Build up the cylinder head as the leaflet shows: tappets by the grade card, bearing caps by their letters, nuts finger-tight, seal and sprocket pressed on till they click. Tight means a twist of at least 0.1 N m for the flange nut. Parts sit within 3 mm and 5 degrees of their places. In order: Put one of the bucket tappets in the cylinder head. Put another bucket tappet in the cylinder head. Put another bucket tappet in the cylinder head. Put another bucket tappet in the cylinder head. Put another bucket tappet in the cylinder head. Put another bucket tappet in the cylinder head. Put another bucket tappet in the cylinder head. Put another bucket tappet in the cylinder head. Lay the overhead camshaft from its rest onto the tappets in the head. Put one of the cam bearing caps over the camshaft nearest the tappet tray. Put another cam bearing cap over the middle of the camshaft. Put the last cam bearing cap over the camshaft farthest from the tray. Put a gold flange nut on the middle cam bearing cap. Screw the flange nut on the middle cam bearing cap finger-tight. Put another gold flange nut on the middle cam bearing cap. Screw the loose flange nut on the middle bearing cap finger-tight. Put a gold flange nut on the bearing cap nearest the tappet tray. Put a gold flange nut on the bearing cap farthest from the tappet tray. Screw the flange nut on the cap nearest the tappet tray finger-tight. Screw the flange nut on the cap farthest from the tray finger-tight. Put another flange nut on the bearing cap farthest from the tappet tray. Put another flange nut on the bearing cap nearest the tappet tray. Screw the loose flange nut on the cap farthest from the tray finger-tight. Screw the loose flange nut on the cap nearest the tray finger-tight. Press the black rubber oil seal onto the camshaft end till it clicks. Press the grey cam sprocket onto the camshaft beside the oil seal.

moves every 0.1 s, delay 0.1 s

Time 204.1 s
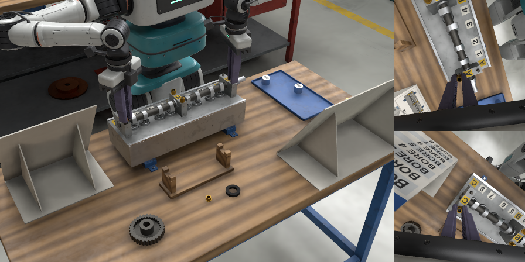C538 R449706526500600500549500587012e376646543 L529706578500600500465500594012e582643631

R500502499500517500500 L500501499500516500500
R500502499500535500500 L500501499500534500500
R500502499500546500500 L500501499500546500500
R500502499500553500500 L500501499500553500500e500501500
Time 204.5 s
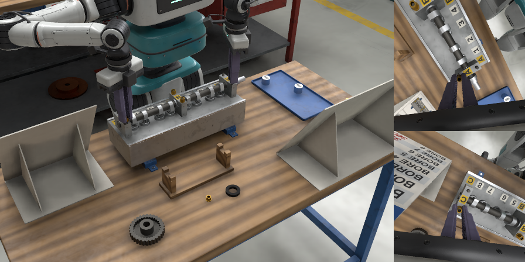C538 R449706527500600500569500572012e376646543 L529706578500600500489500599012e582644631

R500502499500556500500e499498501 L500501499500556500500
R500502499500557499500 L500501500500556500500
R500502499500557500500 L500501500500556500500
R500502499500557500500 L500501500500556500500
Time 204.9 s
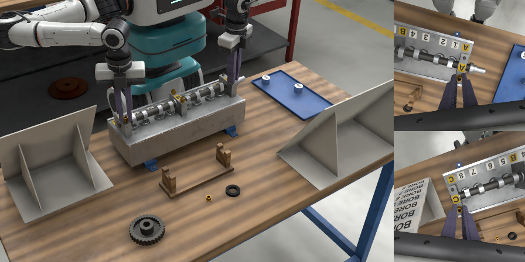C538 R449706527500600500600500500012e376646543 L529706578500600500565500576012e582645631

R500502499500556499500 L500501500500556500500
R500502499500556499500 L500501500500556500500
R500502499500557500500e499498501 L500501500500556500500e500501500
R500502499500557500500 L500501500500555500500
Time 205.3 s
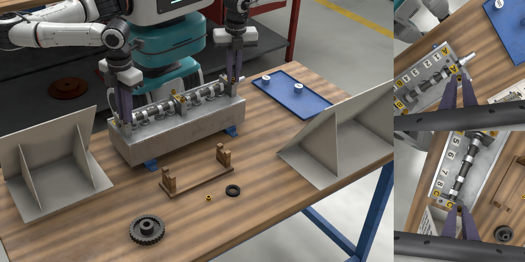C538 R449706527500600500567500425012e376646543 L529706578500600500600500502012e582647631

R500501499500556500500 L500501500500555500500
R500501499500556500500 L500501500500556500500
R500501499500557499500 L500501500500556500500
R500501499500557499500 L500501500500556500500e500502500
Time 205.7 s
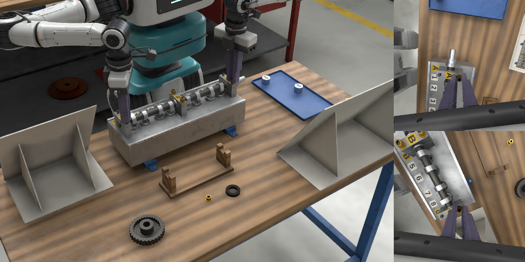C538 R449707526500600500489500401012e376645543 L529706578500600500569500427012e582648631

R500501499500556500500 L500501500500556500500
R500501500500556500500 L501501500500556500500
R500501500500556500500e500498501 L501501500500556500500
R500501500500556500500 L500500500500556500500
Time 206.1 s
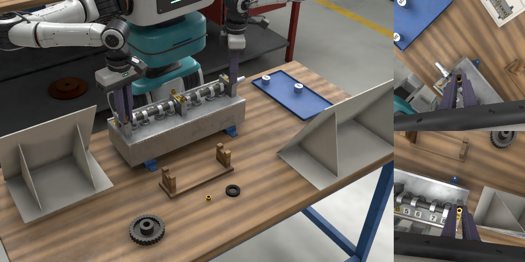C538 R449707526500600500418500443012e376646543 L529706578500600500492500400012e582650631

R500501500500556500500 L500500500500556500500e499499499
R500501500500556500500 L500500500500556500500
R500500500500556500500 L500500500500556500500
R500500500500556500500 L500500500500556500500
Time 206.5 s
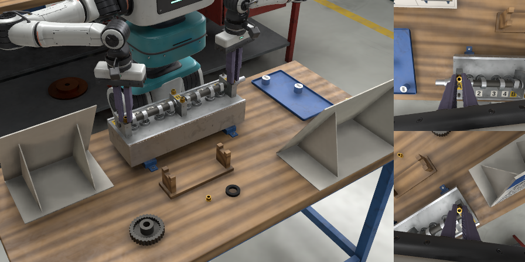C538 R449707526500600500403500523012e376646543 L529706578500600500420500440012e582650631

R500500500500556500500 L500500500500555500500
R500500500500555499500e500497502 L500500500500554500500e500499500
R500500500500549499500 L500500500500550500500
R500500500500541500511 L500500500500541500511
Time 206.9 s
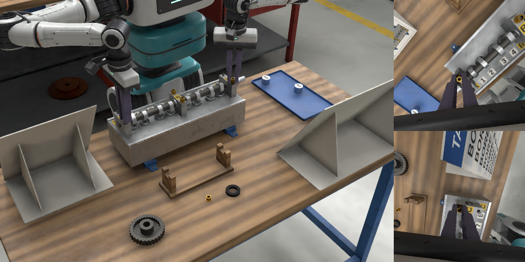C538 R449707526500600500452500588012e376645543 L529706578500600500402500518012e582651630

R500500499501525500500 L500500500500524500500
hold
L500500500500501500500
hold
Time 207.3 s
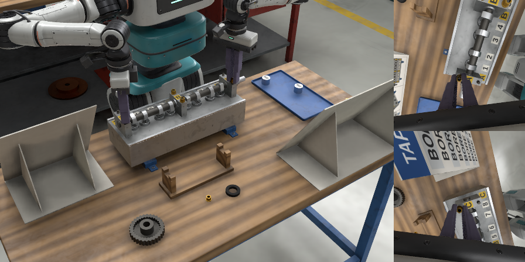C538 R449707526500600500490500599023e376645543 L529707578500600500416500555012e582651630

hold
R500500501500497500500 L500500500500497500500
R500500501500483500500 L500500500500483500500
R500500500500467500500 L500500500500467500500
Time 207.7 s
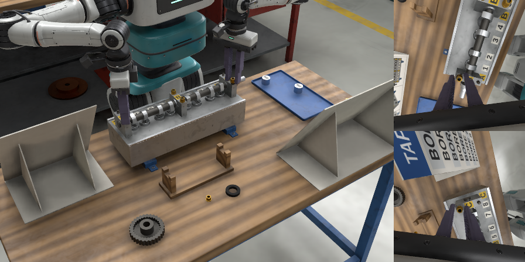C538 R449707526500600500488500599023e376645543 L529706578500600500415500553023e582651630

R500500500499455500500 L500500500500455500500e500498500
R500500500499448500500 L500500499500448500500
R500500500500444500500 L500500500500445500500
R500501500500444500500 L500500500500444500500e501498501
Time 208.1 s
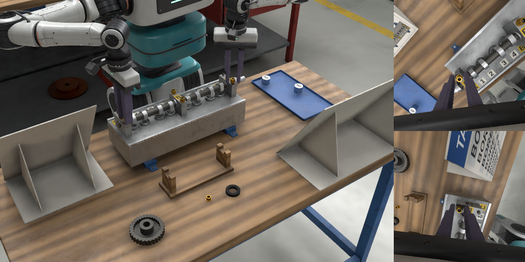C538 R449707526500600500432500573023e376645543 L529706578500600500400500494023e582651630

R500500500500444500500 L500500500500444500500
R500500500500444500500 L500500500500444500500
R500500500500444500500e501501500 L500501500500444500500e500496500
R500500500499444500500 L500500500500444500500
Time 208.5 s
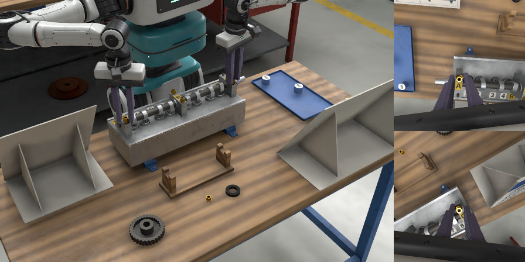C538 R449707526500600500400500498023e376645543 L529706578500600500438500421023e582651631

R500500500499444500500 L500500500500444500500
R500500500500444500500 L500500500500444500500
R500500500500445500500 L500500500500444500500e500497500
R500500500500445500500 L500500500501445500500
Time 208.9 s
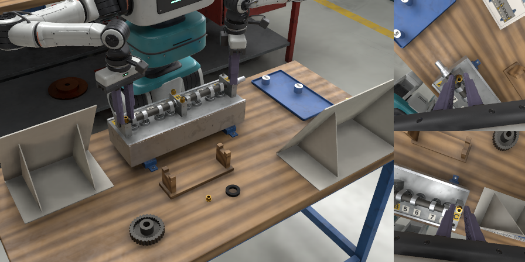C538 R449707526500600500435500424023e376646543 L529707578500600500518500402023e582649631

R500500500500444500500 L500500500500445500500
R500500500500444500500 L500501500500444500500e500495501
R500500500500444500500e501498501 L500500500500444500500
R500500500500444500500 L500499500501444500500
